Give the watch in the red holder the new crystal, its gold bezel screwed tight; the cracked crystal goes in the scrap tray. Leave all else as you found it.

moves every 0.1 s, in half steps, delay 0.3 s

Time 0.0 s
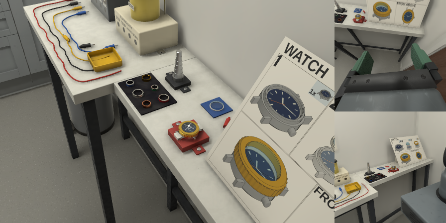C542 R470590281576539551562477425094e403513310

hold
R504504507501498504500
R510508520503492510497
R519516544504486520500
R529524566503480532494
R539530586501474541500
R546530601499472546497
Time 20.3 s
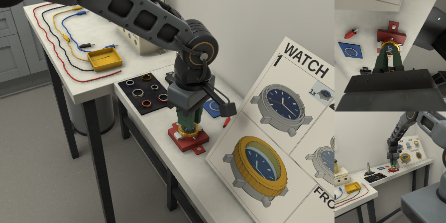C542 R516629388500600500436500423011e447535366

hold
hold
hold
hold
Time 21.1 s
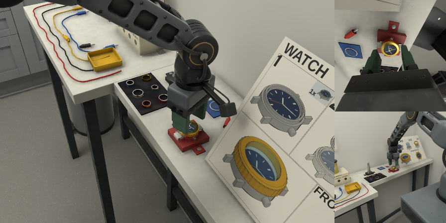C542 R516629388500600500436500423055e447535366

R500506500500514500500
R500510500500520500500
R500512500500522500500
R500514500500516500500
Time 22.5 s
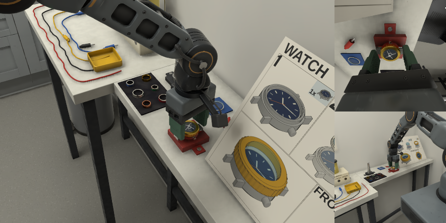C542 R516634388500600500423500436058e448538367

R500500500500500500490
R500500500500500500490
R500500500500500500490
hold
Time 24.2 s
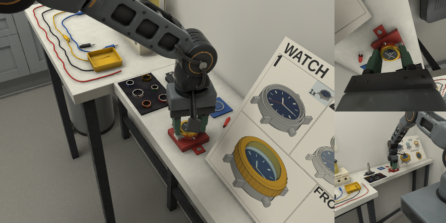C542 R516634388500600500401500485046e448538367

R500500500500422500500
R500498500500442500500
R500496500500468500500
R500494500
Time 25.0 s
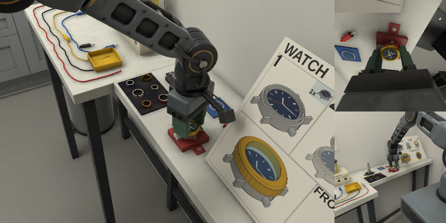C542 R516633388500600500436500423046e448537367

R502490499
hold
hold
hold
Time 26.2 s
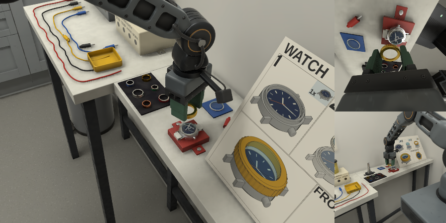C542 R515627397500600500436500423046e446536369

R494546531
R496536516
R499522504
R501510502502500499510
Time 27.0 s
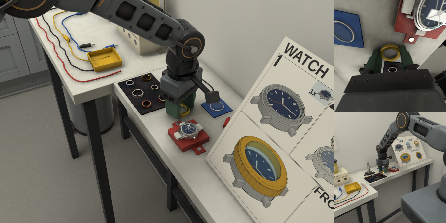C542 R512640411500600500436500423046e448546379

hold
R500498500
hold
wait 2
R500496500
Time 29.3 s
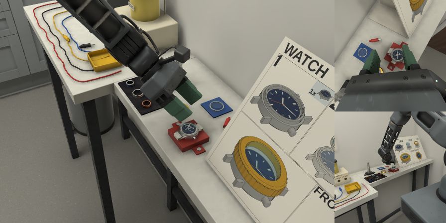C542 R518623391574559469464496407056e435529379

R503502495501492498500
hold
R500500500
hold
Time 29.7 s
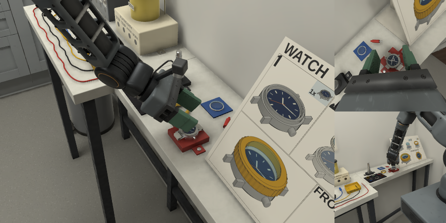C542 R519624387582555485482500402056e436526373

R500502500500500500495
R500508500
R500516500
R502522499500500500495
R500522500500500500495
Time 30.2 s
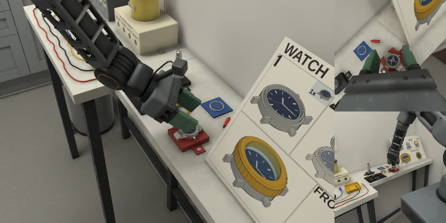C542 R519624387583555486483500402056e436526373

R500516500
R500510500
hold
hold
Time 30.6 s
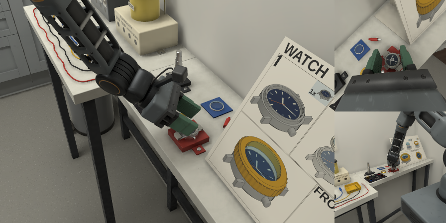C542 R519628387583555486483500402046e438529374

R500500500500500500495
hold
R500500500500500500495
hold
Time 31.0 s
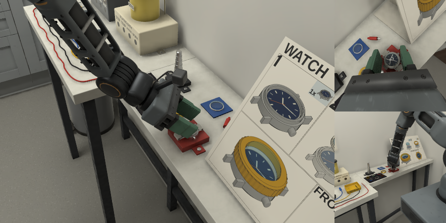C542 R519630387583554486483500402046e439530374

R500498500500500500495
hold
R500500500500500500495
hold
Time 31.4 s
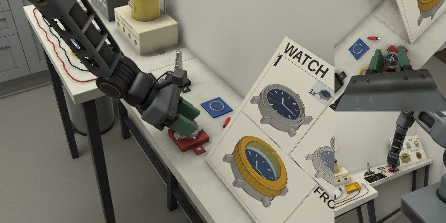C542 R519630387583554486483500402036e439530374

R500500500500500500495
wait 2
R500496500
R499490502500498500500
R491482513500496500500
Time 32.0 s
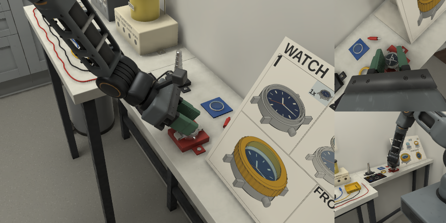C542 R519630387583555486483500402032e439530374

R481474526500494500500
R466468547498488501500
R451468568499482502500
R438474589501476502500
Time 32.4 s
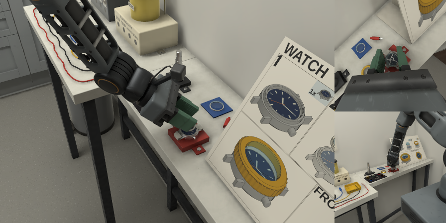C542 R518627389583554487485500401032e437528374

R429480601501474502500
R425488607500474500500
R423494609500472500500
R423498609501472502500
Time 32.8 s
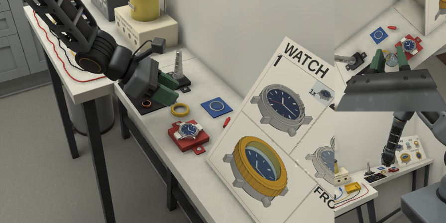C542 R506621405583555499499500400032e429522378

R423502609501472502500
R423504608501472502500
R423508608501472502500
R423514608501472502500
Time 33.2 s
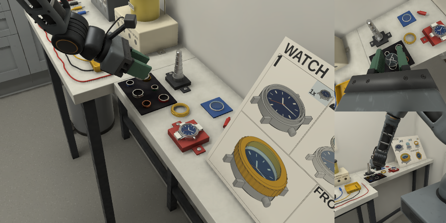C542 R489619429581556516519500402032e419520385

R426520604501472502500
R433524594501474502500
R445524578501478502500
R463520552500486500500
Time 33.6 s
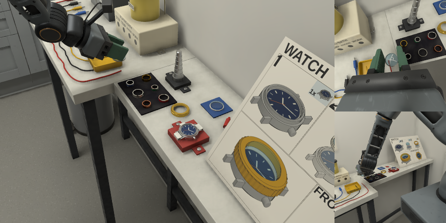C542 R472622452576557532539500408032e412522394

R478514531500490500500
R489508513
hold
hold
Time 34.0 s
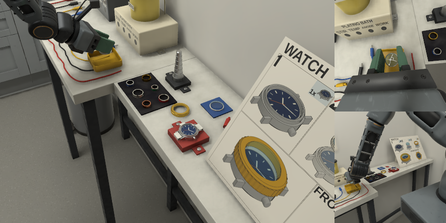C542 R462626467571557542551500414032e408527401

R502498499
R502500499
R498510501
R494524500
R496532499
R498536499
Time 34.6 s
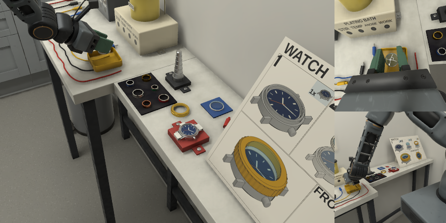C542 R461627468570557543552500415032e408528403

R500526500
R500516500500500500510
R500506500500500500508
hold
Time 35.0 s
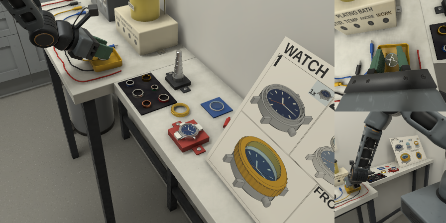C542 R460633468570557543552500415032e409532405

hold
hold
hold
R499496498
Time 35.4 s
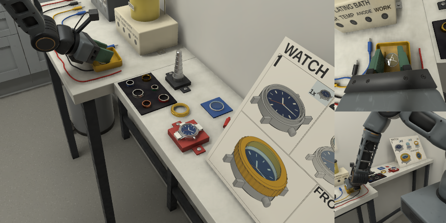C542 R460635468570557543552500415039e409533406

R499490498
R501480496
R503472489500502500500
R513462473500506500500
R524458454500510500503
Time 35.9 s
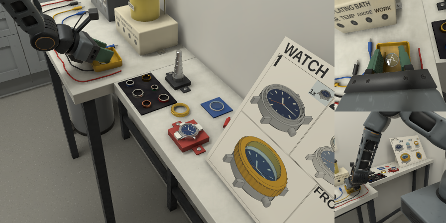C542 R460634468570557543552500415040e409533406

R543464433499516498500
R562472418499520498505
R579480413499522498500
R590488414499522498503
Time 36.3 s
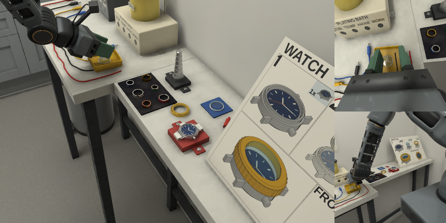C542 R463627462572557540549500413040e408526400

R598494422499522498500
R601498425500522500500
R604500428500522500500
R607504432499522498504
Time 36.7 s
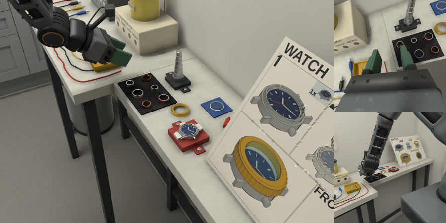C542 R481622442578556527533499406047e417522391

R611508437499522498500
R613510443499522498500
R610514450501522498500
R610520456501522498504
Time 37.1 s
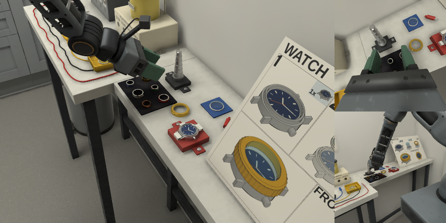C542 R502622428582556516519499402051e426525387

R597522468500518500500
R579522479500514500500
R553516489501508498500
R532514497501506498500
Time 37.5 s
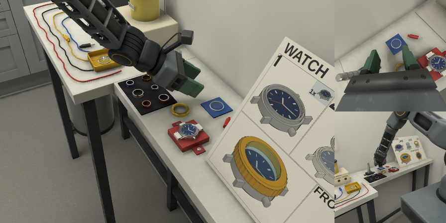C542 R526625417584555502503500400055e438535384

hold
R502502501
hold
hold
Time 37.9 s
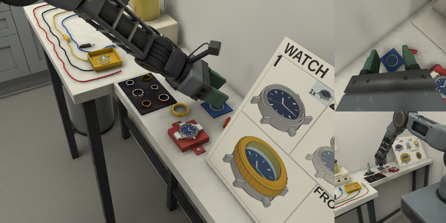C542 R539629414584554496495500400055e444544383

R499510502500500500495
R499518502
R499522502
R499520502
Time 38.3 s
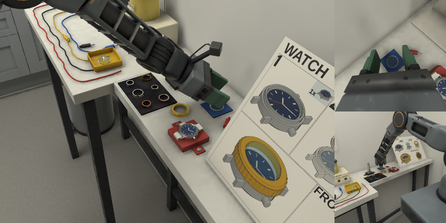C542 R539630414584554496495500400055e444544383

R499516502500500500495
R500510500
hold
hold
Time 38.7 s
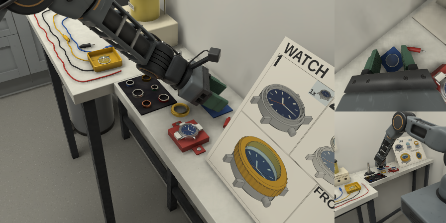C542 R539634414584554495494500400047e445547384

hold
R500500500500500500495
hold
R500500500500500500495
hold
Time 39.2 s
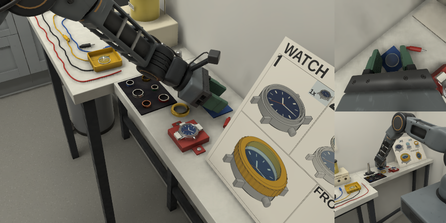C542 R539635414584554495494500400046e446548385

R500500500500500500495
hold
R500500500500500500495
hold
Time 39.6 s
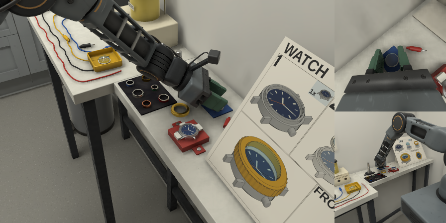C542 R539635414584554495494500400036e446548385

R500500500500500500495
hold
R500500500500500500505
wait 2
R500496500
R498490499
R491476490
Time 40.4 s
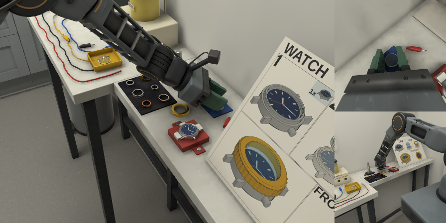C542 R539635414584554495494500400031e446548385

R484462480500504500500
R471452458498506501500
R458452439498508501500
R446464422500510500500
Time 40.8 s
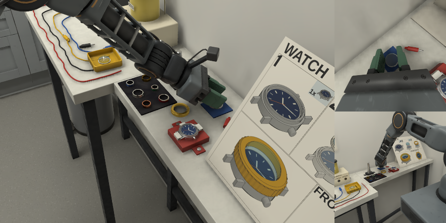C542 R537631413584554495494500400031e445546384

R440484415500512500500
R447506424500510500500
R458518439500508500500
R472522460
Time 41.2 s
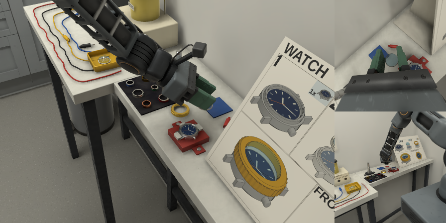C542 R528623399583554490488500401031e439532378

R486518481
R496512493500502500500
R499504498
hold
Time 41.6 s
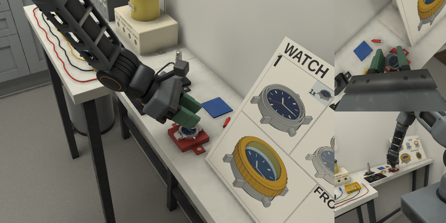C542 R520626388583554486484500401031e437528374

hold
R500506500
R500512500
R500514500
R500510500
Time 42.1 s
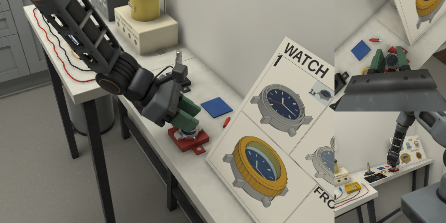C542 R519627387583554486483500401031e438528374

R500506500
hold
hold
R500502500500500500514
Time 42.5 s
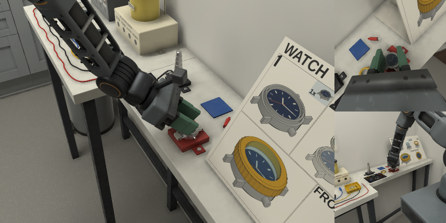C542 R519630387583554486483500401031e439530374

hold
hold
hold
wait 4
R499498498
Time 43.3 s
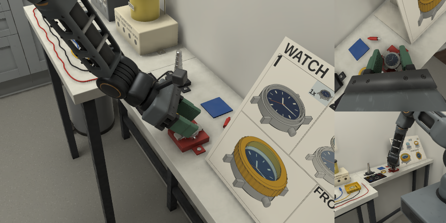C542 R519630387583554486483500401045e439530375

R499494498
R499488502501504502500
R498480507499510502500
R498472513495520504504
R496470522494532508500
